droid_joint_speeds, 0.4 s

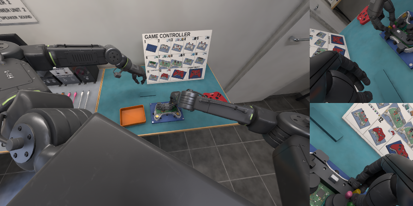R joints 73 15 -100 107 35 -65 69, 439 91 48, 0 -1 -100, 81 58 0, 6, tips 12 30 104, 20 49 106, 6 50 106, -8 34 54, -18 33 48. L joints 121 84 -137 118 101 -40 -26, 431 306 122, 0 0 -100, -65 76 0, 8, tips 13 -29 104, 20 -50 105, 5 -49 105, -8 -34 56, -18 -33 50. Torso joints 762. Base. Head 29 59. Camera 114 35 567, 45 25 -86, 48 -88 0

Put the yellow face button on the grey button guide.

[0.02, 0.01, 0.01, 0.02, 0.02, -0.01, -0.01, 0.84, 0.000, -0.003, 0.001, 0.000, 0.000, 0.000, 0.000, 0.000, 0.000, 0.000, 0.000, 0.000, 0.000, 0.000, 0.000, 0.00, 0.00, 0.00, 0.00, 0.00, 0.00, 0.00, 0.90, 0.000, 0.000, 0.000, 0.000, 0.000, 0.000, 0.000, 0.000, 0.000, 0.000, 0.000, 0.000, 0.000, 0.000, 0.000, 0.000, 0.000, 0.000, 0.000, 0.00, 0.00]
